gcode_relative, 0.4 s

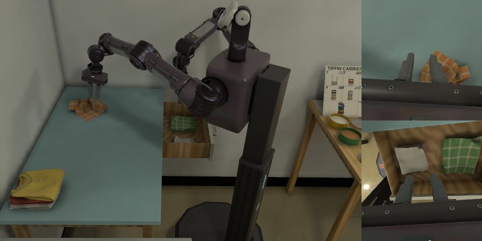R 364 -104 988, -4 5 -100, 54 -84 -7, 30. L 670 187 1049, 5 14 -99, 95 29 9, 27. Base. Camera -362 1160 1868, 40 -72 -57, -86 -52 4

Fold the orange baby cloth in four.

T1 G91 G1 X0.2 Y-0.5 Z-0.1
T2 G91 G1 X8.8 Y-3.6 Z-0.5 A1.4 B0.5 C-6.0 S27.4
